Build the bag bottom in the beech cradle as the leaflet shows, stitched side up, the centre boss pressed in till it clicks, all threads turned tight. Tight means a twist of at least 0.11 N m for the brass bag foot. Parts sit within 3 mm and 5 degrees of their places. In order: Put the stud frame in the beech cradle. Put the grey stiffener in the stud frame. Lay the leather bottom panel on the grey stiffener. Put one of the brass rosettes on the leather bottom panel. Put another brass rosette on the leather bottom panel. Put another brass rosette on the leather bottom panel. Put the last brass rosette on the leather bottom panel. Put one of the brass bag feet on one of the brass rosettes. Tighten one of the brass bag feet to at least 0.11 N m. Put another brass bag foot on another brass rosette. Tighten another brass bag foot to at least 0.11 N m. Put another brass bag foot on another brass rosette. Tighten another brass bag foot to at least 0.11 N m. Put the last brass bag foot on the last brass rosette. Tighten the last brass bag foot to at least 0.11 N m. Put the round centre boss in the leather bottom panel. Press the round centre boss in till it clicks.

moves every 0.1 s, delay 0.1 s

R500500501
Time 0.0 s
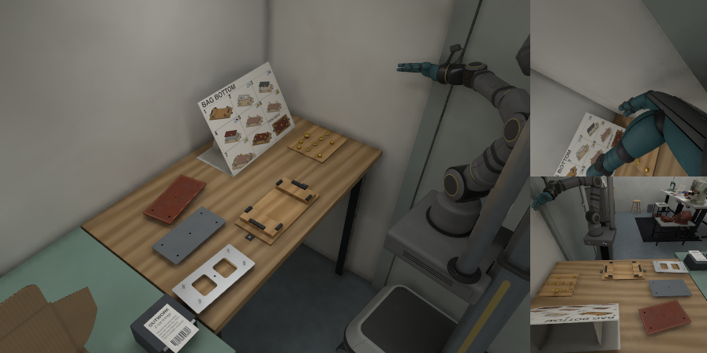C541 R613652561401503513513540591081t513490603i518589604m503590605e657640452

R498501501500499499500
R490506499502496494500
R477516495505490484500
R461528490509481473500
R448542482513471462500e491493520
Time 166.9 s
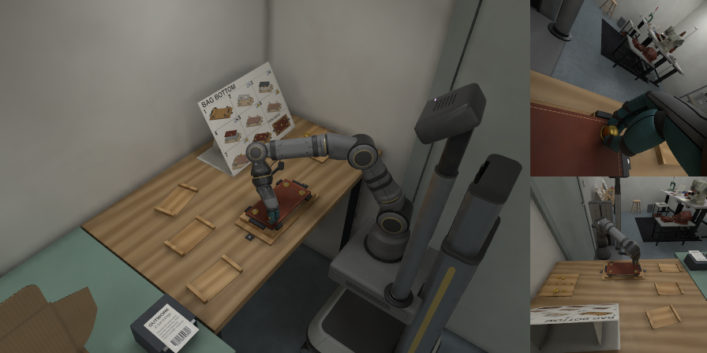C541 R507740476500600500526500404010t512527604i520551605m505549605e574688495

R501499501500560500500t502514496i498493498m500493497
R501499501500566501500
R501499501500568501500
R501499501499569500500
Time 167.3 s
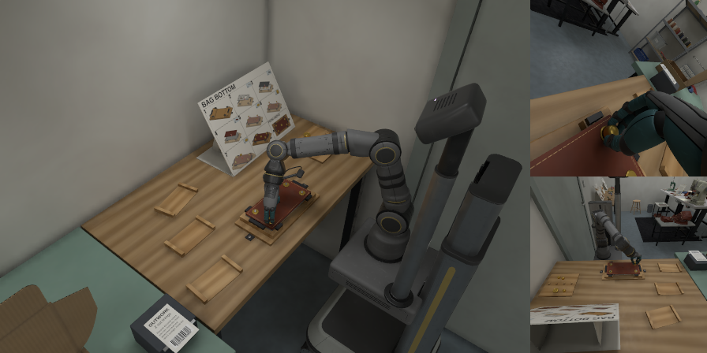C541 R507740476500600501461501408010t512527605i520550606m505549605e588681491

R501499501499569500500
R500499501500568500500
R500499500500566501500
R500498500500565501500e523503466
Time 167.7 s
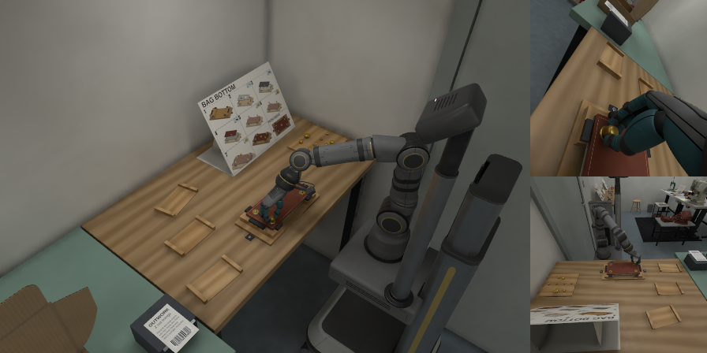C541 R507740476502600500407501462010t512527605i520551606m506549605e605677482

R500498499500565501500
R499499500501566501500
R499499500501568501500e487510457
R499498500502569501500t504513496i499492497e477515452
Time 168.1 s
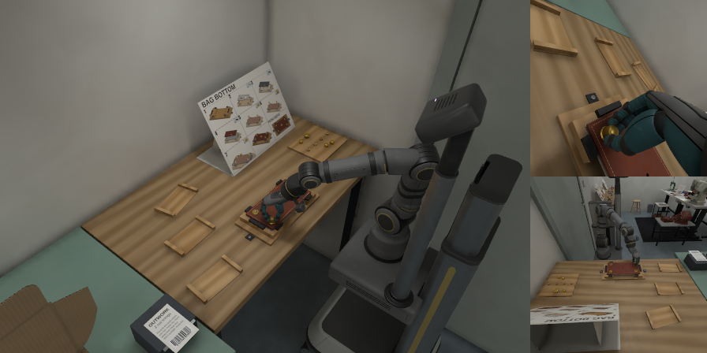C541 R508740476501600499406502535010t512528605i520551606m506549606e610679471

R499498500501570500500e465519452
R499500500501569500500e455521461
R499500500501569500500e447524468
R499500500500569500500
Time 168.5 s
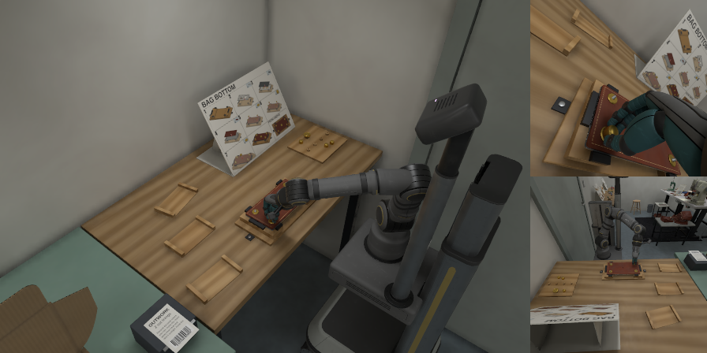C541 R507740476500600499458501591010t512527605i520550605m505549606e601684456

R499500500500568499500
R500500500500552499500
R500500500500530499500
hold
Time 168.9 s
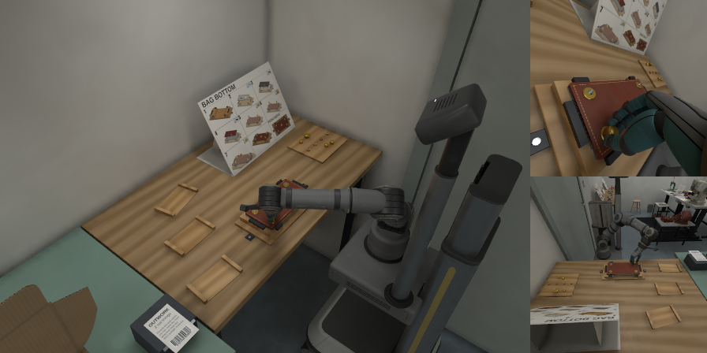C541 R507740476500600500521500598010t513527605i520550605m505549606e583695447

hold
hold
hold
R499498500499498500500t502509497i499496498m500496498
R499498500499495500500t500501500i500499500m500499500
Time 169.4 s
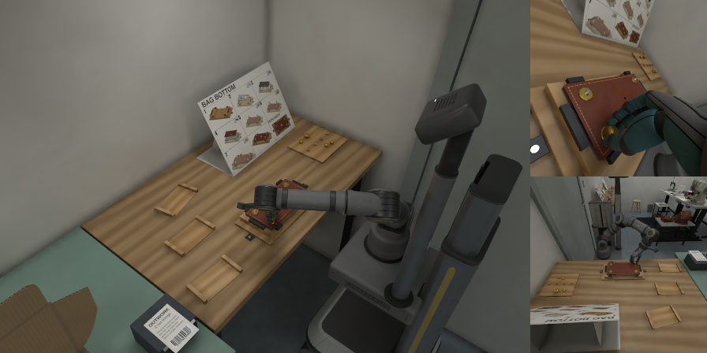C541 R507740476500600500531500595010t513527605i520550605m505549606e580697446

R499498501500489500500t500499500i500501500m500501500e510491504
R499499501500481500500t500498500i500501500m500501500
R500499501500466500500t500498500i500502500m500502500
R500498501500453500500t500497500i500503500m500502500
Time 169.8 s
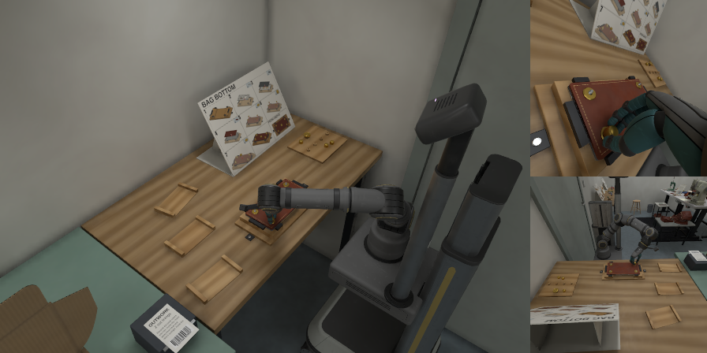C541 R507740476500600500518500598013t513525605i521552605m505551606e583694447

R500498501500442500500t500496500i500504500m500506499e549463541
R501499501500438500500t500498500
R500502500500440500500m500503499e540470564
R500505499500446500500i499500500e532483543
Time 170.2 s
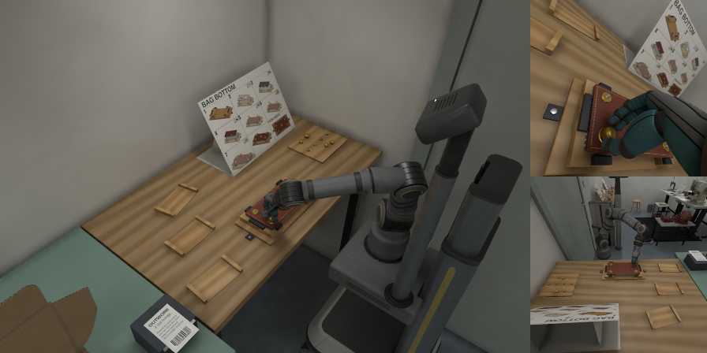C541 R507739476500600500456500590021t512522605i521556605m505556605e597683458

R499505499500449499500i499500500e527493521
R500502500500446500500
R500499501500441501500
R500498502500438501500
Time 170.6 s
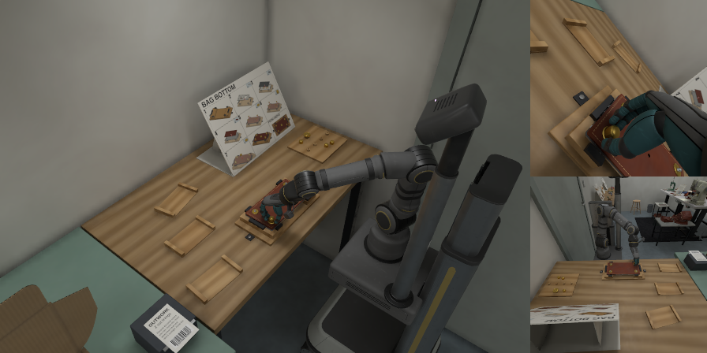C541 R507740475501600500412501548021t513522605i520556605m505556605e607679469

R500499503500436501500
R499499503500435501500
R499499502499434501500
R498498502499433501500
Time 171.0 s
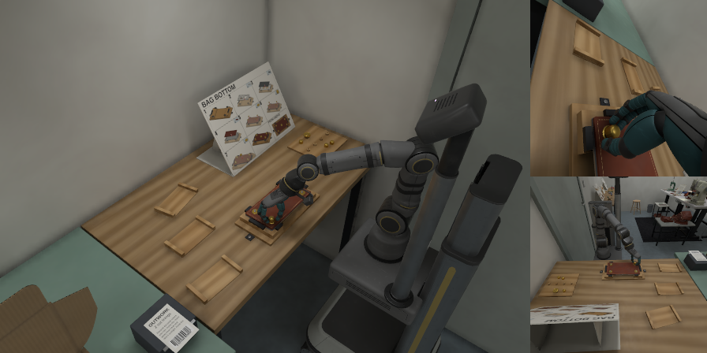C541 R508740475501600501402501479021t513522605i520556605m505556605e609678478

R499498501499433501500
R499498501498432501500
R500498501498432501500
R500499501498432500500
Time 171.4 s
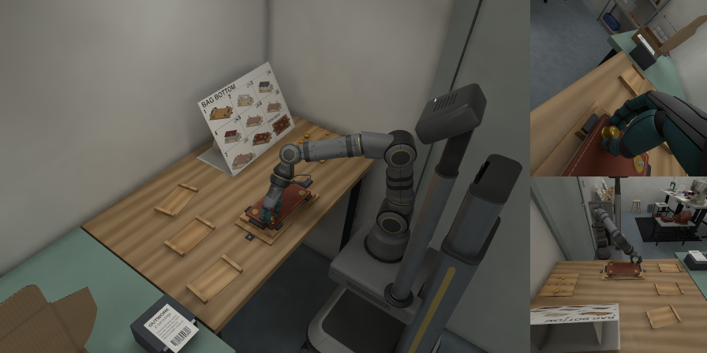C541 R507740475500600501444501417021t513522605i520556605m505556605e597678486

R500499501499433500500
R500499502499433500500
R500499502499437500500
R500500502500454500500
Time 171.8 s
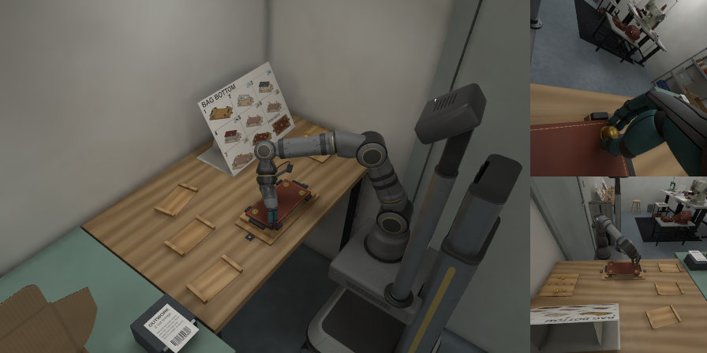C541 R507740475500600500507500400021t513522605i520556605m505556605e579685494

hold
R501499501
R501499501500498499500
hold
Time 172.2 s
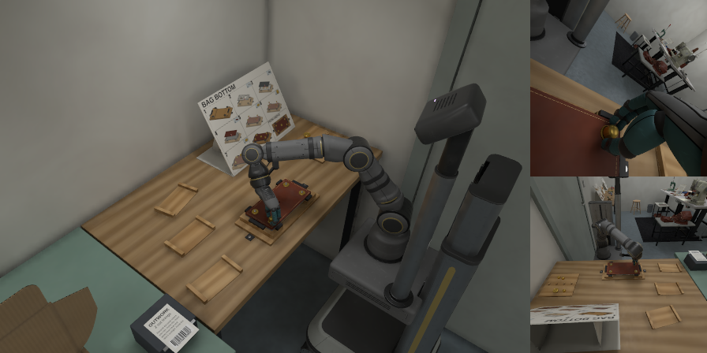C541 R507740476499600500546500411021t513522605i520556605m505556605e570691495

hold
hold
R500499501500501500500t500506500i500495500m500496500
R500499501500502501500
R500499501500504501500t500506500i500495500m500495500
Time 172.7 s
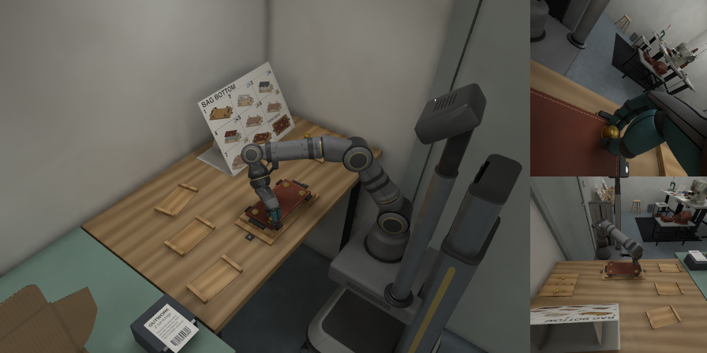C541 R507740476500600500546500411021t513522605i520556605m505556605e570691495

R501499501500505500500t500501500i500496500m500495500
R501500501500509500500i500499499m500495500
R501500501500513500500m500495500
R500500501500525500500t501507498i500496499m500499499
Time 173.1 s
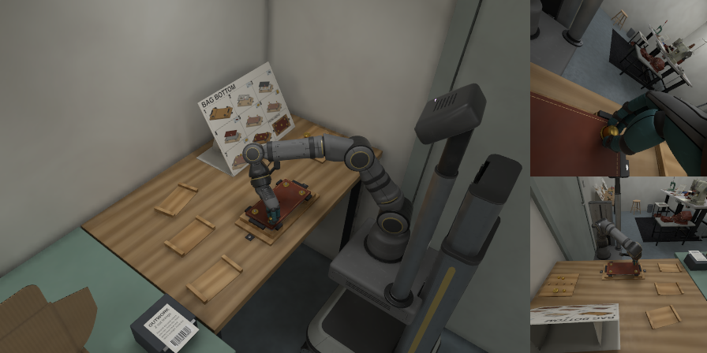C541 R507740475500600500541500409013t512526605i520551606m505550605e571690495

R500499501500537500500t501513497i499494499m500498498
R500499501500551500500t502517495i499492498m499495497
R501499501500560500500t502512496i499494498m499496498
R501499500499566500500
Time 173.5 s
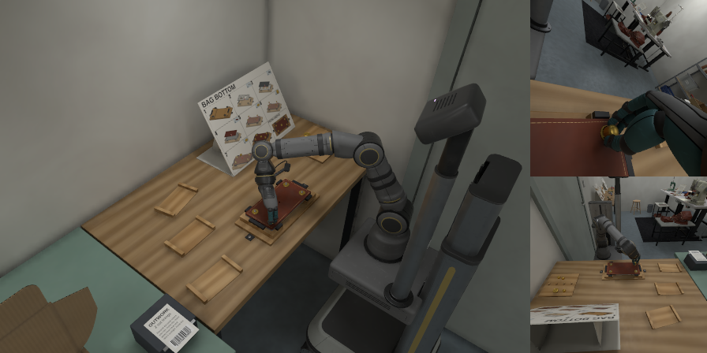C541 R507740476500600500506500400010t511528605i520550606m505550605e579685494

R501499500499568500500t504513496i498494498m500496498
R501499500500569501500t505514496i498493498m500495498
R501499500500568501500t505516495
R501499500500568501500
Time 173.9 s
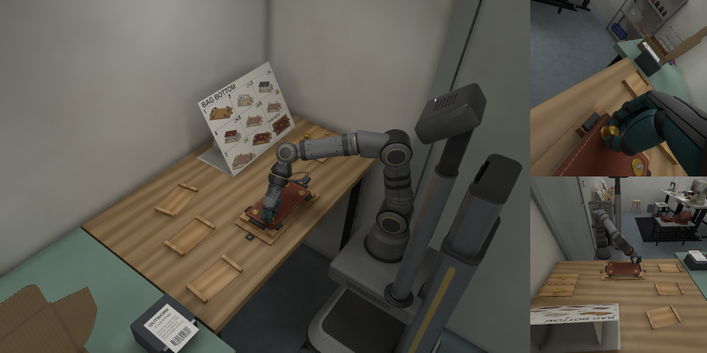C541 R507740476501600500436501424010t511528605i520550605m505550605e597678486

R500498500500566501500t504515495
R500498500500566501500i498492497e523503467
R499498499500565501500
R499499499501566501500e499507459
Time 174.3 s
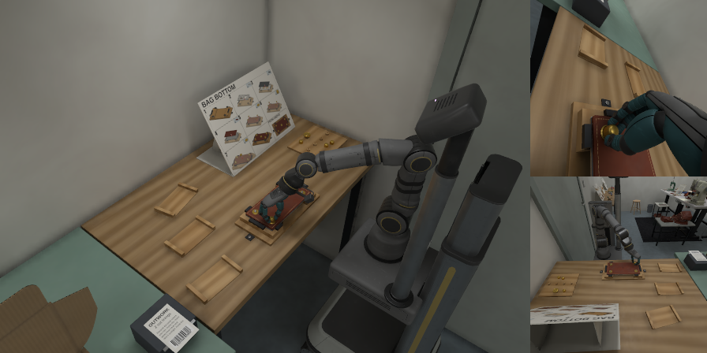C541 R508740476501600499401501489009t511528604i520551606m505550605e609678478

R499499500501568501500
R498498500501569501500e476513454
R498498500501570500500e465517454
R498499500501569500500e455520460
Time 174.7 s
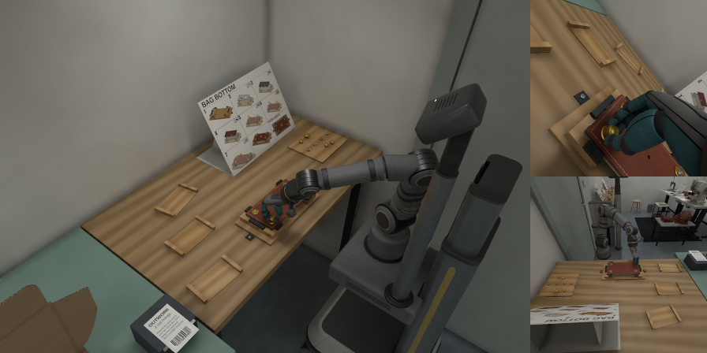C541 R508740476500600499420501560010t511528604i520551606m505550605e608680464

R500500501500500500500e500500500
hold
hold
hold
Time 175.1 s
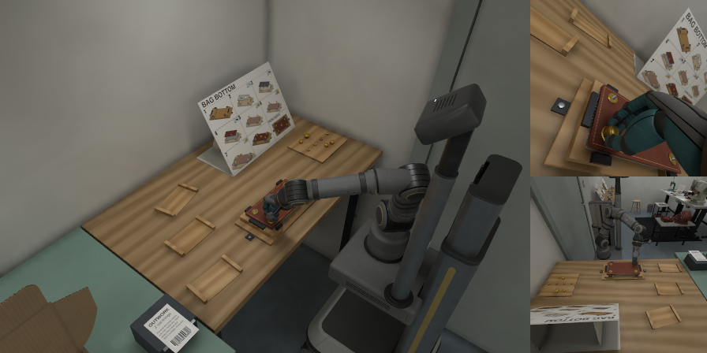C541 R507740476499600499444501583010t512528604i520551606m505550605e602683458

hold
Rt503514495i499491497
Rt501507498i499496499m500498499
Rt499500500i499500500m500501500
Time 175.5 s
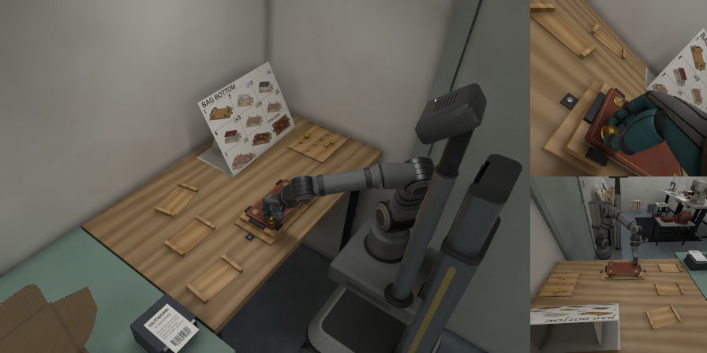C541 R507740476500600499434500575010t513528605i520551606m505549605e605682460

Rt500499500i500501500
Rt500498500i500502500m500502500
Rt500498500i500502500m500502500
R500499501t500497500i500503500m500503500
Rt500495500i500504500m500506500
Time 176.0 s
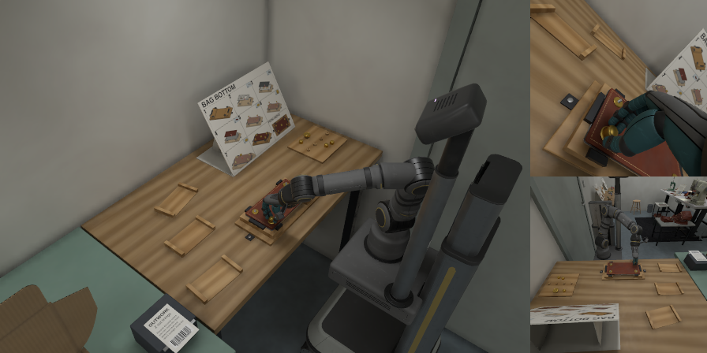C541 R507740476500600499433500575015t512525605i520554606m505552605e605682460

hold
Rt500498499
hold
hold
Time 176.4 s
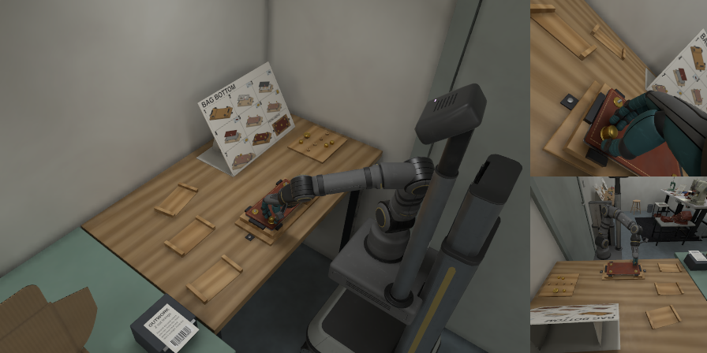C541 R507740476500600499433501575024t512521604i520557606m505557605e605682460

hold
Rm501500500
hold
R500497501
R500493501
R499485501
R499478501501500500500
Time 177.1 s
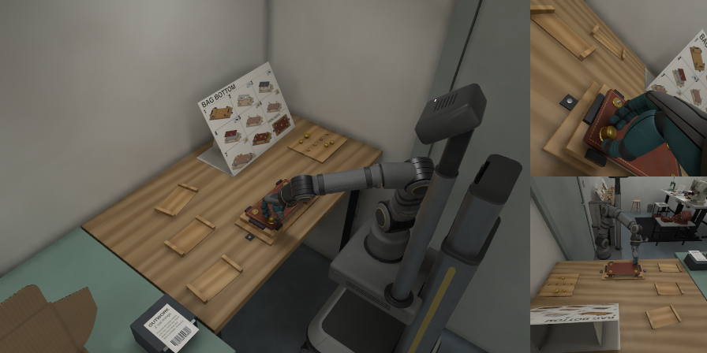C541 R507739476500600499433501575024t512521604i520558606m506557605e605682460

R499476500
R500479500
R500486501
hold
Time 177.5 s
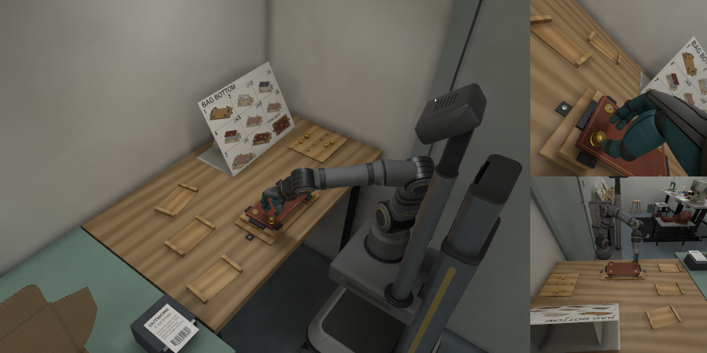C541 R507732475500600500433500575024t512521604i520558606m506557605e605681461

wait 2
R500499501
R500500501500500499500
R501502501500500498500e497498508
R503506502500501496500e494494518
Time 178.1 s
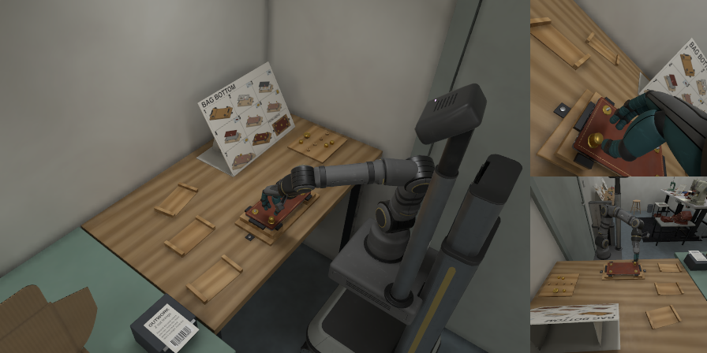C541 R507731475500600500433500575024t512521604i520558606m506557605e605681461

R505510502500501494500e492492531
R506510501500501494500e488491543
R504507501500500495500e486492552
R501501500500500499500e485495557
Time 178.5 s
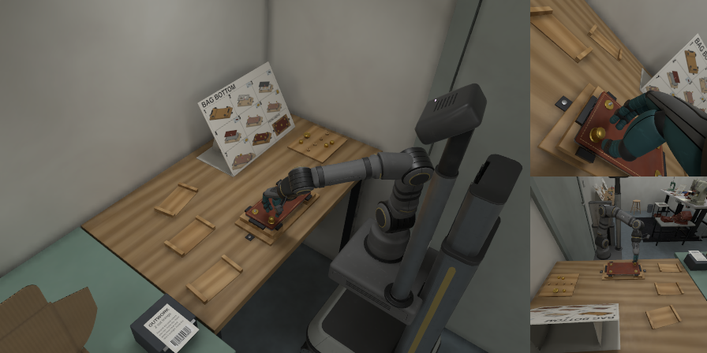C541 R509733476506600500434504575024t512521604i520558606m506557605e603679470

R498495501500500503500e485499557
R496491501500500506500e487503551
R495489502500500506500e489505541
R496491502499500505500e492505527
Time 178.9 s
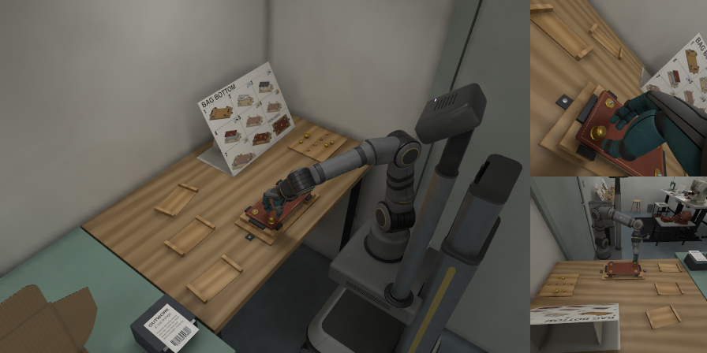C541 R508733475505600501434503575024t512521604i520558606m506557605e598678488

Re496503515
hold
R500499501
hold
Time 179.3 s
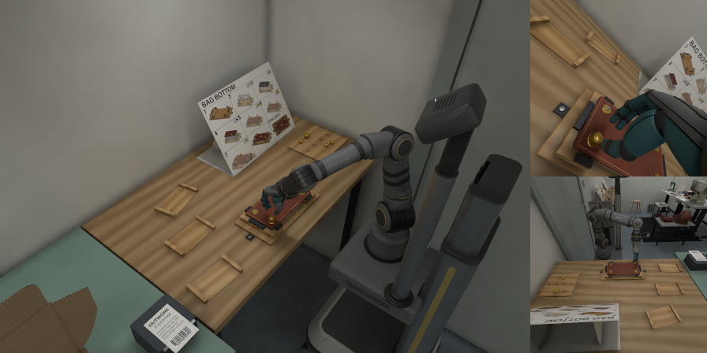C541 R507731476500600500434500575024t512521604i520558606m506557605e596679495

hold
R500506501
R500512500500500501500
R500519500
R500522501
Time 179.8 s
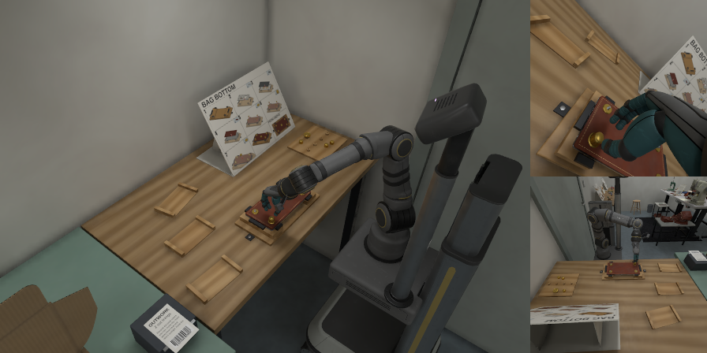C541 R507732476500600500434500575024t512521604i520558606m506557605e596679494

R500521501
R500516501
R500510501
hold
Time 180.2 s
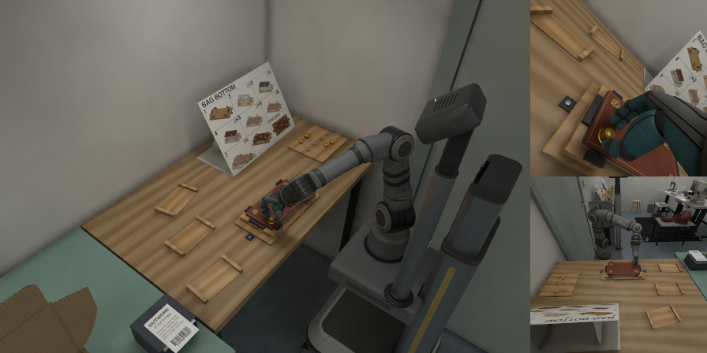C541 R507739476500600500434500575024t512521604i520558606m506557605e596679493

hold
hold
hold
R500499501500498500500i500498499
R500499501500495500500t501504500i500496499m499498500
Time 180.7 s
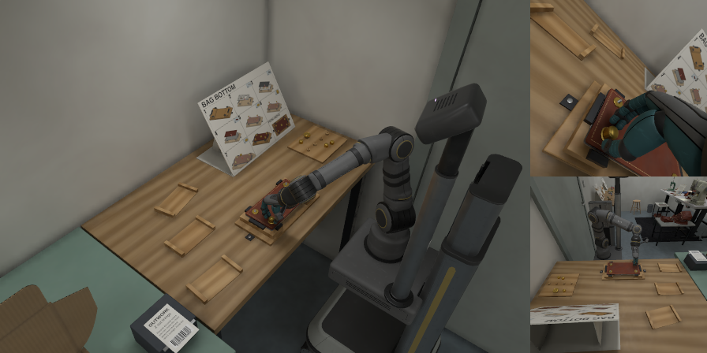C541 R507740476499600500434500575024t512521604i520558606m506557605e596679493

R500500501500489500500t500501500i500499499m500498500
R500500501500481499500t500502500i500499500m500499500
R500500501500467499500t501506499i500497500m500497499
R500499501500453500500t500501500i500501500m500499500
